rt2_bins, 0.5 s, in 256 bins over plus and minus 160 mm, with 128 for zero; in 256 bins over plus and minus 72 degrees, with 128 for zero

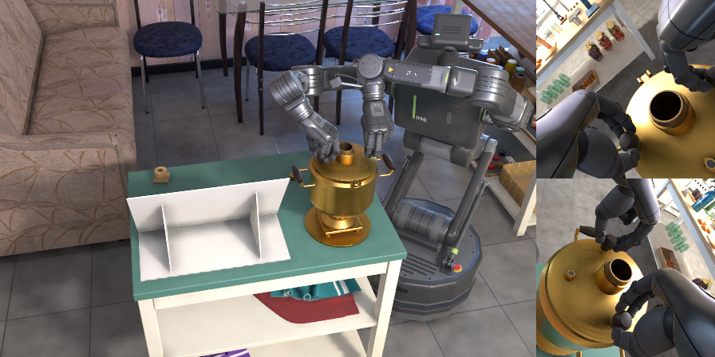R 615 -160 993, 0 -1 -100, -19 98 -1, 17, tips 15 31 124, 24 63 125, 6 63 124, -10 42 59, -22 41 53. L 519 -63 992, 0 0 -100, -75 -66 0, 17, tips 15 -31 123, 24 -63 125, 6 -64 124, -10 -42 57, -22 -42 52. Base. Camera 1799 414 1975, -66 -41 -63, -53 84 0

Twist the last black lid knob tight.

0 128 128 128 128 128 103 249 128 129 128 128 127 128 128 127 128 128 129 127 128 128 127 128 128 128 128 128 104 249 128 127 128 128 129 128 127 129 127 128 128 128 128 128 127 128 128 128
